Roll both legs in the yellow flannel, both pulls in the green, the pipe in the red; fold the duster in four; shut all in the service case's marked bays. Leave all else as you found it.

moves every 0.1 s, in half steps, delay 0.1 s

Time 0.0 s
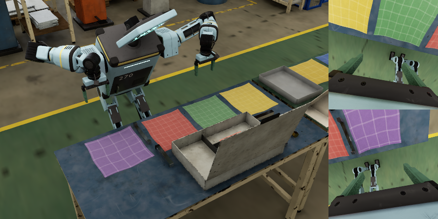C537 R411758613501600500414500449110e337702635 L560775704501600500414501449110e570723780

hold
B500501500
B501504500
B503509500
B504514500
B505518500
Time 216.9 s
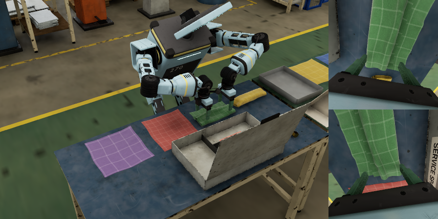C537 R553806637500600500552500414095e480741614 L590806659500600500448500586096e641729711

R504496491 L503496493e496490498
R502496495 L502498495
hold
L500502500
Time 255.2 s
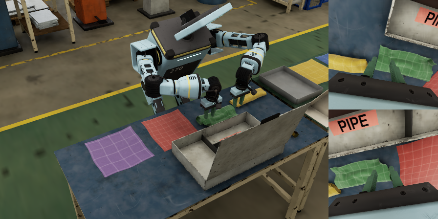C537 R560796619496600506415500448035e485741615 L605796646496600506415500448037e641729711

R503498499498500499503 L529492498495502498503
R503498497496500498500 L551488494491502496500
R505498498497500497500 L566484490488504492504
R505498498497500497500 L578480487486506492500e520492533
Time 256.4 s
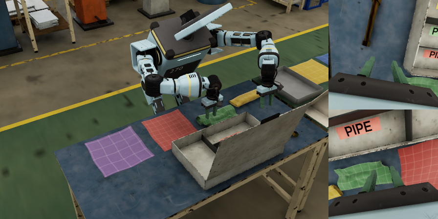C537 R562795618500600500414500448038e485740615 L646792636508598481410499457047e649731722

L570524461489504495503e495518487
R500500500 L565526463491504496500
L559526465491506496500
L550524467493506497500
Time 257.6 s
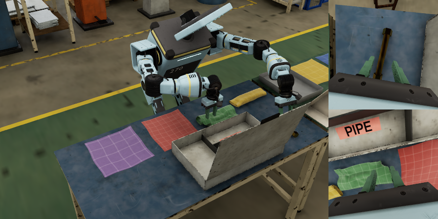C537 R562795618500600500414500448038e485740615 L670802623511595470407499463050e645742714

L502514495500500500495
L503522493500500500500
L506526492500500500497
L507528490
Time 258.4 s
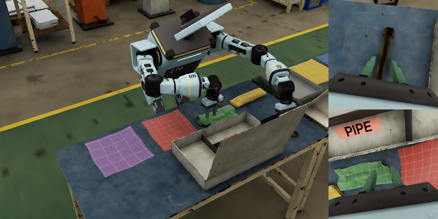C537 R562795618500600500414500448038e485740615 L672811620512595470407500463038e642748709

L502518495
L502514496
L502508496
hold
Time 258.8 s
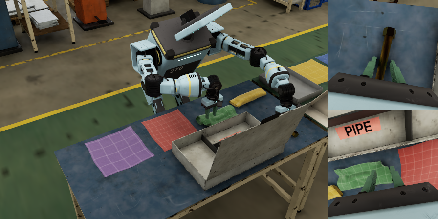C537 R562795618500600500414500448038e485740615 L673814619512595470407500463038e640751707

hold
hold
L500500500500500500462
hold
hold
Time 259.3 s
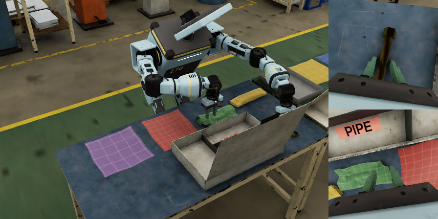C537 R562795618500600500414500448038e485740615 L673815619512595470407500463032e640751706

hold
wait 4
L499492502
R499502497 L498484504
R500502496 L500472504e508476508
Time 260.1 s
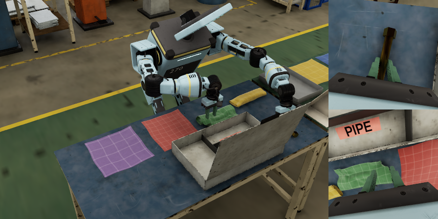C537 R562795618500600500414500448038e485740615 L672814619512595470407500463022e640751707

R499502493 L500464504
R497502492 L498460505
R498504490 L494464508
R498504490 L492468512
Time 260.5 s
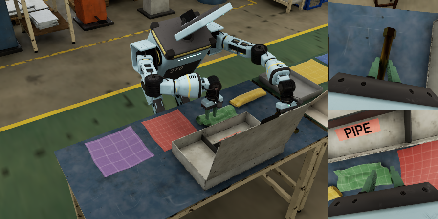C537 R562795616500600500415500448038e485740615 L672806620512595470407500463022e642745710

R496504489 L488470517500504500500
R497504488 L476472524500508500500
R497504488500500500497 L469470530500510500500
R498504490 L463472534500512500500
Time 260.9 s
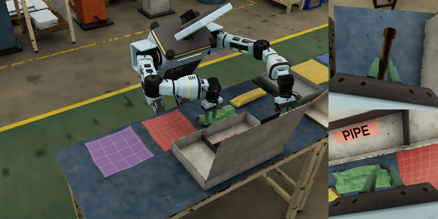C537 R561796614500600500415500448036e484741615 L668800624511595469406500467022e647740717

R498502490 L460476535500514500500e523474543
R498502490 L458482536500516500500
R497502492 L456486535500518500500
R498504495 L455492533501518503500
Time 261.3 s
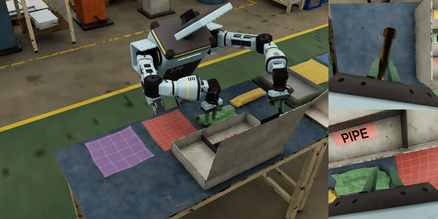C537 R561797612500600500415500448035e484741614 L659795632508594468403500478022e652736727

L454494530501520503500
L448496529500524500500
L443496529500528500500e507492523
L440496528502532501500e506492520
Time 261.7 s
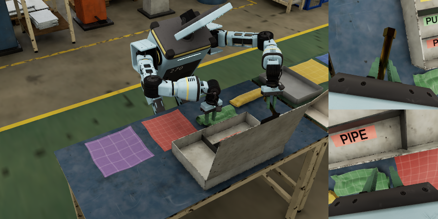C537 R561797611500600500414500448035e484742614 L648794638502594467400500494022e655735733

L438498527502534501500e505496518
L434498525500534500500
L434500525500534500500
L434496521499534502500
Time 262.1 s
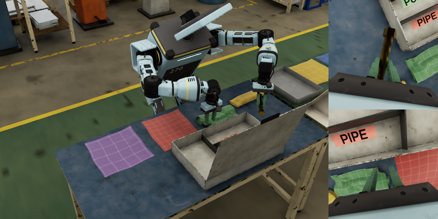C537 R561798611500600500414500448035e484742614 L636794644495595468401500517022e655735735

L435498519502534501500
L438498516502532501500
L439500514500530500500
L440502513500528500500e495498487
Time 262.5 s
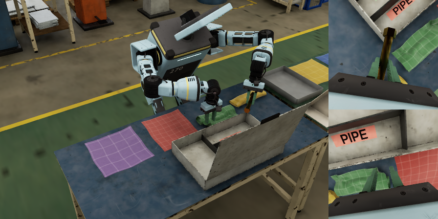C537 R561797611500600500414500448035e484742614 L620794648486595471410500544022e655735735

L438500507500528500500e490492478
L435502504500530500500e490498474
L430506504501530503500e489504471
L431506502499530502500e486502468
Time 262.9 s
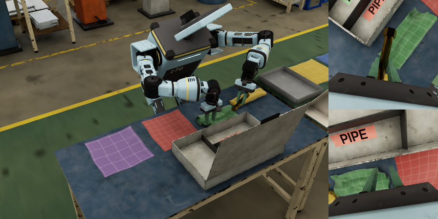C537 R561797611500600500414500448035e484741614 L606794649480595475422500563022e653735729

L431512502500530500500e483502464
L435510499500528500500
L439508499500524500500
L448506499500520500500
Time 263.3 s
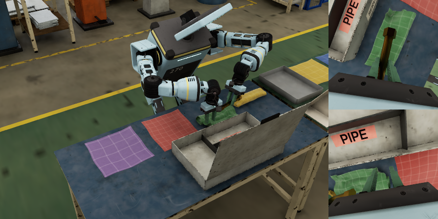C537 R561797611500600500414500448035e484742614 L593796649475595479436500577022e650735723

L457506498500518500500
L470504498500512500500
L480502500499508502500
L489500500
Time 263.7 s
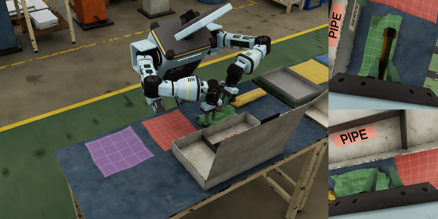C537 R561797611500600500414500448035e484742614 L583798649473595483446500584022e647737717

hold
hold
hold
B500499500
B500496500
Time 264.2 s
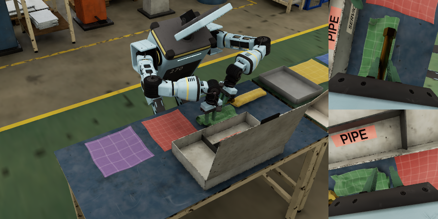C537 R561797611500600500414500448035e484742614 L582798649472594483448500585022e646737716

B500492500
L498500499501500498500 B500488500
B500483500
B500480500
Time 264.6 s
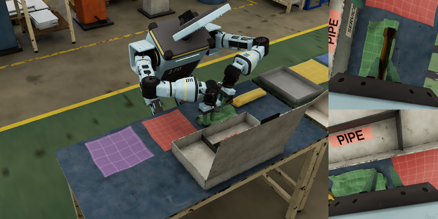C537 R557797609500600500414500448035e481742613 L578798647472595483448500585022e644737714

B500476500
L500498500 B500473500
B500470500
B500468500
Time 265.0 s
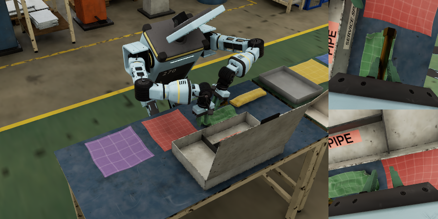C537 R548797604500600500414500448035e472742607 L569798641472595483448500585022e635737709

B500466501
B500464501
B501463500
B501463500
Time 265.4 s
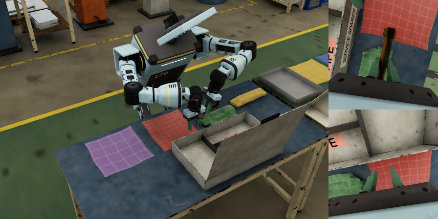C537 R535797596500600500415500448035e460742600 L556798633472595483448500585022e622737701

B500463500
B500463500
B500463500
B500464500
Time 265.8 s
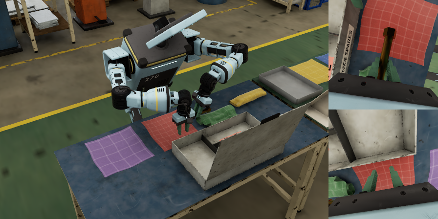C537 R521797587500600500415500448035e446742591 L542798625472595483448500585022e608737693

B500467500
B500470500
B500472501
B500474501
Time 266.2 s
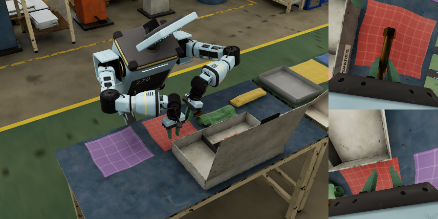C537 R508797579500600500415500448035e431742582 L529798617472595483448500585022e593737683

B500478500
B500482500
B500485500
B500489500
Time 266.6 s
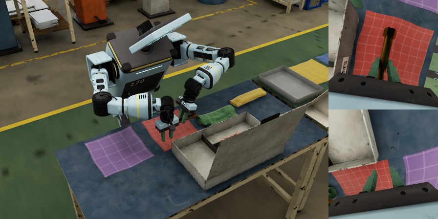C537 R500797574500600500415500448035e424742577 L521798612473595483448500585022e586737679

B500494500
hold
hold
hold
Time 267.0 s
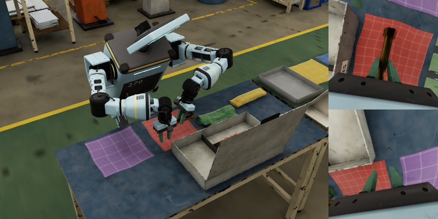C537 R499797574500600500415500448035e422742576 L520798611472595483448500585022e584737678

hold
L498500499
L495506498
L491512496
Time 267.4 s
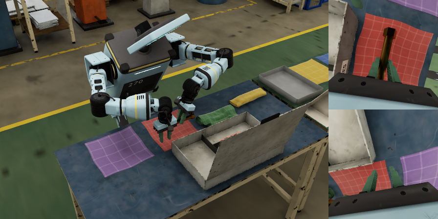C537 R499797574500600500415500448035e422742576 L520799611472595483448500585022e584737678

L483522495500498500500
L475528491
L472534490
L474536490500498500500
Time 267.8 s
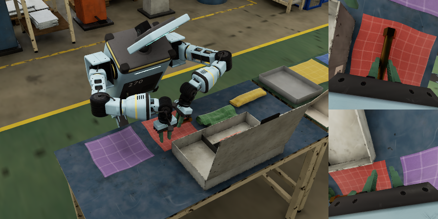C537 R499797574500600500415500448035e422742576 L515805609473595483447500585022e581740674

L479532493
L485526495
L493520497
L496516498e497504497
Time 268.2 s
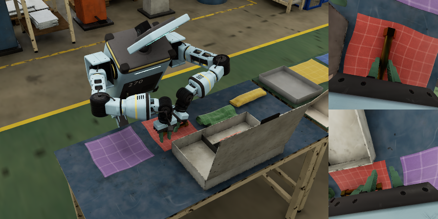C537 R499797574500600500415500448035e422742576 L511811608473595483446500584022e579743671

L497514501e497502497
L497512501e497504497
L500508500e500506500
L500504500e500502500
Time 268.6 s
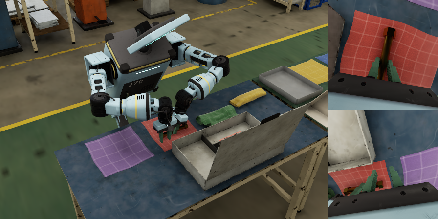C537 R499797574500600500415500448035e422742576 L511814608473595483446500584022e579745670

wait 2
L500502500500500500500
hold
L500502500500500500510
L500502500500500500509
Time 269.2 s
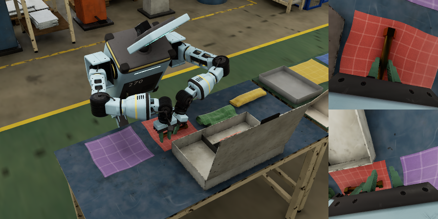C537 R499797574500600500415500448035e422742576 L511814608473595482446500584022e579745670

hold
hold
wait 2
L502492501
L504484502
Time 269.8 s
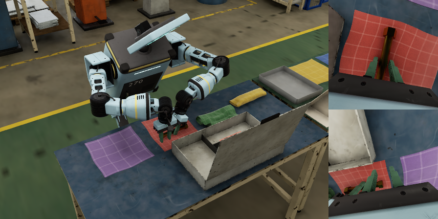C537 R499797574500600500415500448035e422742576 L511814608473595482446500584031e579745670

L505474502
L507470503500500500503
R499502502 L509470504
L511472505
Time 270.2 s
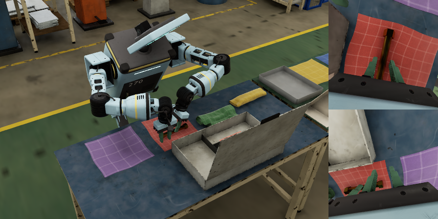C537 R499797574500600500415500448035e422742576 L512808609473594482446500584034e580743671

L513478506503496499500
R499500502 L516486507503492497500
R499502502 L524490506504488495500e508480512
L530490507505482493500
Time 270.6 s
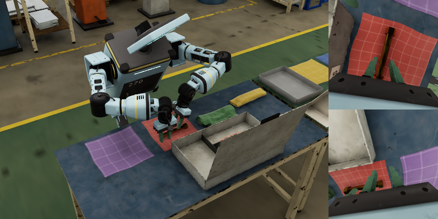C537 R499798574500600500415500448035e422742576 L516804610475595483443500582034e581740674

R500502500 L534490508507476494500
R499502502 L536490507508472492500
L537492505509470491500
L537492505509468491500
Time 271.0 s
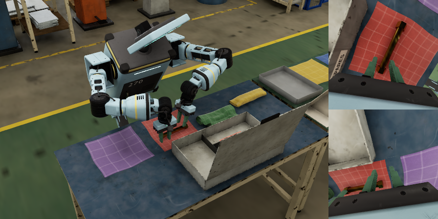C537 R499798574500600500415500448035e422742576 L524802612484597484426499567034e583735677

R500502500 L535494505508466492500
R500504500 L534496502507466494500
L529496500507468494500e497484501
R500502500 L523498497504470495500e495484498
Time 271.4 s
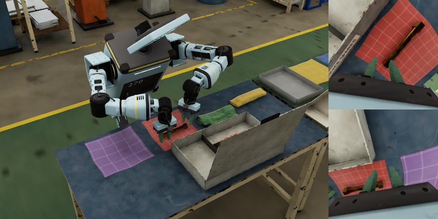C537 R499799574500600500415500448035e422742576 L531801612491599486413499549034e583733678

R502502501 L518500495503472497500
R504502502498500499500 L518500493503470499500
R504502502 L517502492503468499500
R504504502498500499500 L517502492503468499500
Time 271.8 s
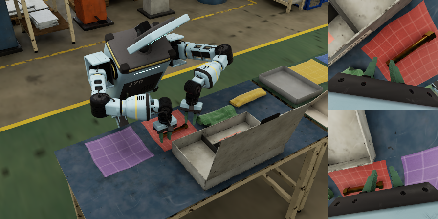C537 R499799575500600499415499448035e422743576 L535801611497599488403500525034e583731677

R504504502497500497500 L517502490503466499500
R505504502 L518502488503464499500
R505504502498500499500 L516502488503464499500e492492492
R505504502496500498500 L516504488502466501500
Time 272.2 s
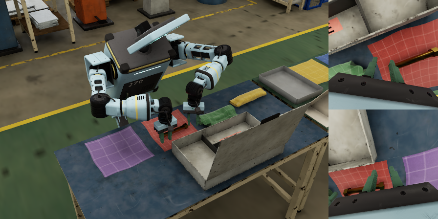C537 R500800575501600498415500448035e422743576 L539801609500599490400500502034e582731676

R505504502 L515504487502466501500
R505506502498500499500 L514504489503468499500
R505506502498500499500 L515504487503470499500
R505506502499500497500 L515504487503472499500
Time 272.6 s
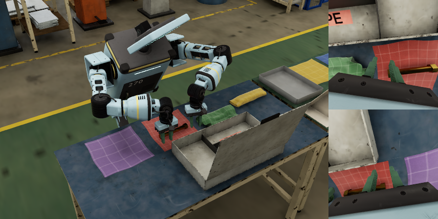C537 R502801576502600496415500448035e423743577 L542802606502600492403500477034e580730674

R507506505499500497500 L512504488500474500500
R507506505498500499500 L509504489500476500500
R505506502 L509506491502482501500e494500493
R505508502498500499500 L509506491502486501500e494500493
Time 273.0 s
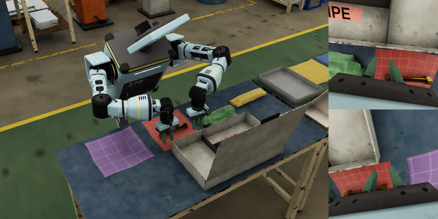C537 R503802576503600494415500448035e424744577 L545803604503600494410500457034e579731672

R505512502 L505508489500488500500e494500493
R507516503 L504514491500490500500
R508518501 L502518490500492500500
R507522499 L501522492500494500500
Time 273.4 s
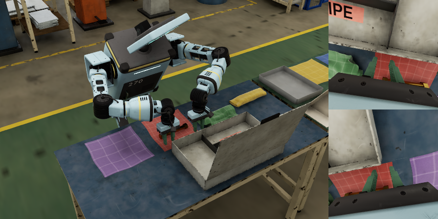C537 R504805577504600494415500448035e425745577 L546805602503600495413500451034e578732671

R507516499 L501516494498496499500
R504512500 L500510496498496499500
hold
R502502501 L501502498
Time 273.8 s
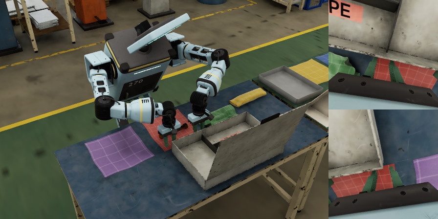C537 R505809577504600494415500448035e427747577 L546808600504600494415500448034e577734670

hold
hold
R500504500 L498504499
R498510499 L498510499
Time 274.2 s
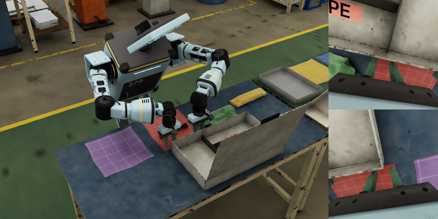C537 R506809577504600494415500448035e427747577 L546809600504600494415500448034e577734669

R499516497 L497516497
R499520497 L498518495
R501520498 L498518495
R501518498 L499518497
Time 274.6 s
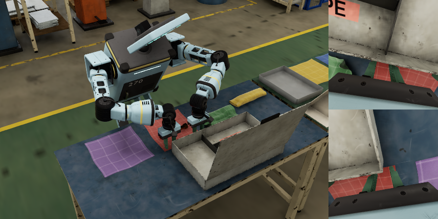C537 R506813576504600494415500448035e427750577 L545813599504600494415500448034e576737668

R500514500 L499516497
R498512499 L501512498
R500508500 L500508500
R500506500 L500504500
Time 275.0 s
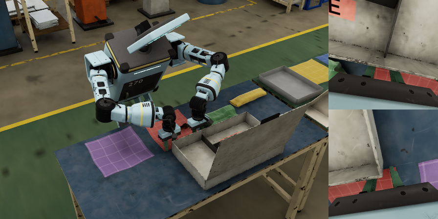C537 R506815576504600494415500448035e427751577 L545815599504600494415500448034e576738668

hold
hold
R502504501500500500494 L500504500502500501495
R502504501500500500490 L498504499502500501490
R502504501
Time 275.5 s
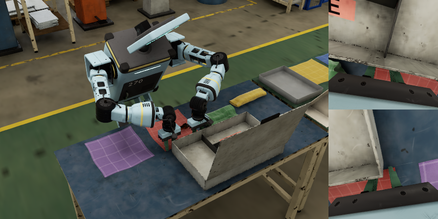C537 R506815577504600494415500448025e427751578 L545815599503600494415500448024e576738667

R502504501500500500493 L498504499500500500495
R504504502
R504504502500500500496 L498504499500500500495
L497504497
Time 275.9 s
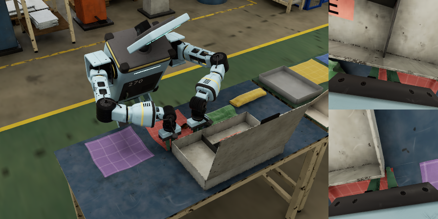C537 R506815577504600493415500448015e428751578 L545815599503600494415500448015e576738667

R502504501502500501495 L497504497501500498495
R504504502 L496504498
R502504501500500500497 L498504499500500500497
R502504501
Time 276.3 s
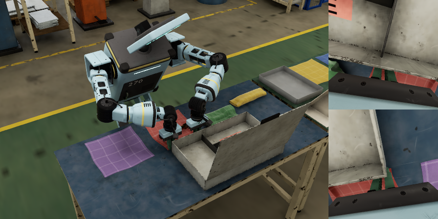C537 R507815577504600494415500448004e429751578 L544815598503600494415500448004e575739666

R500504500500500500495 L500504500
R502504501
L500504500
L500504500501500498495
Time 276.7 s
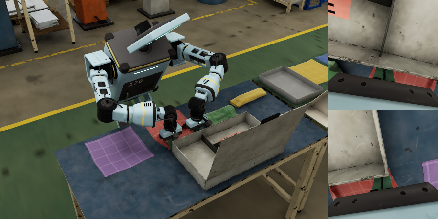C537 R508815578504600494415500448002e429751578 L543815598503600494415500448004e575739666

hold
L500504500500500500500
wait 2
R500498500 L501500503
R499492502498500499500 L501492503498500499500
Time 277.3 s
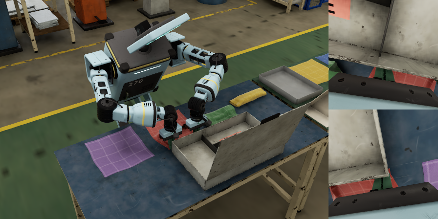C537 R507815578504600494415500448002e429751578 L543815598504600494415500448003e575739666

R498480504496500498500 L498480504
R496472505495500498500 L497470507497500497500
R495468507495500498500 L496466509495500496500
R493468510495500496500 L495466511495500498500
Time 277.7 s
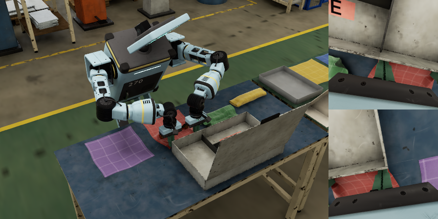C537 R507810579506599491415500447002e427749577 L542809599506599491415500448003e576735668

R492466514493500495500 L494466515493500497500
R488466517493500497500 L489464519492500494500
R487468520491502496500 L485462524492500494500
R485468524490502493500 L486464527490500493500
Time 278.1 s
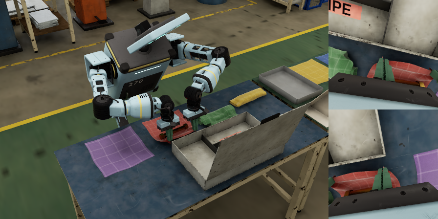C537 R505803582509599486415500448002e425746577 L540802602508599486415500448003e578731671

R482468527490500493500 L485466528490500493500
R482470527490500493500 L483470529490500493500
R481474529488500492500 L482474531490500493500
R480480530487500494500 L481478533488500492500e501472518
